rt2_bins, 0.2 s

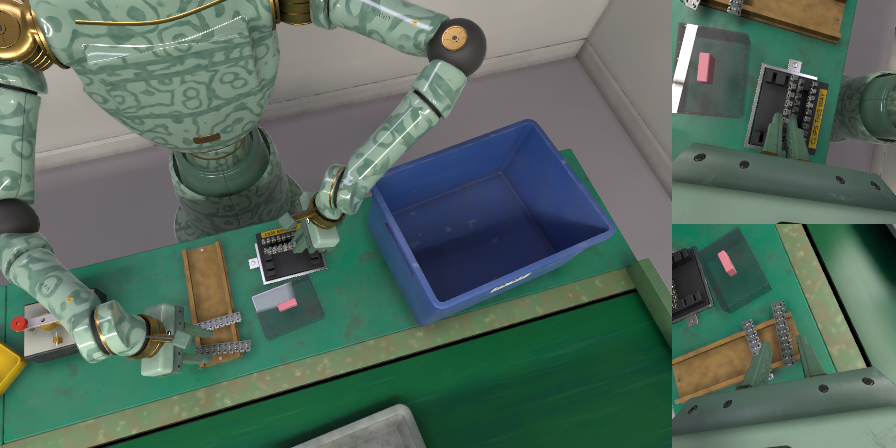R 610 -78 55, 7 50 -87, 99 -16 -1, 35. L 455 137 49, 0 -44 -90, -100 -1 1, 7. Base. Camera 831 98 930, -41 13 -90, 27 96 2

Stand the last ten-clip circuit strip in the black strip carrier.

0 129 128 128 128 128 128 173 128 128 127 128 128 128 255 128 128 128
